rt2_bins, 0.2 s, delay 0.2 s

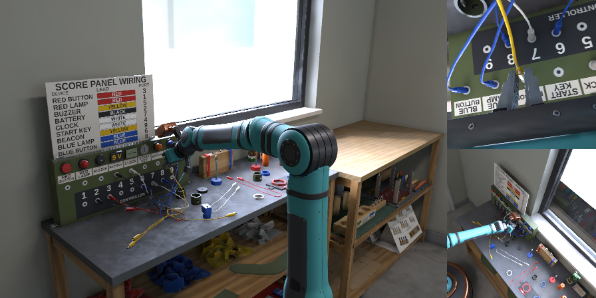R 812 1 998, 77 11 -64, -14 99 0, 11. Camera -524 739 1508, 76 -58 -28, -61 -80 1

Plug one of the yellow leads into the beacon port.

0 128 128 128 128 128 128 255
